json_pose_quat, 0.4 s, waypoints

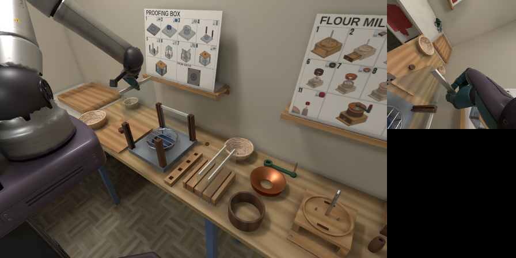R 516 256 315, 45 11 -89, 6 99 15, 0, tips 15 38 124, 17 52 125, 6 45 63, -10 42 56, -22 42 51. Base. Camera -16 -493 702, 63 51 -59, 59 -80 -6
{"arm": {"position": [0.516, 0.256, 0.315], "rotation": [0.226, 0.045, 0.971, 0.067], "gripper": 0.000, "thumb": [0.015, 0.038, 0.124], "index": [0.017, 0.052, 0.125], "middle": [0.006, 0.045, 0.063], "ring": [-0.010, 0.042, 0.056], "little": [-0.022, 0.042, 0.051]}, "base": [0.000, 0.000, 0.000]}

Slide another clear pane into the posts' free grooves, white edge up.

{"arm": {"position": [0.516, 0.256, 0.303], "rotation": [0.227, 0.049, 0.970, 0.065], "thumb": [0.016, 0.050, 0.120], "index": [0.018, 0.041, 0.121], "ring": [-0.011, 0.042, 0.056], "little": [-0.022, 0.042, 0.050]}}
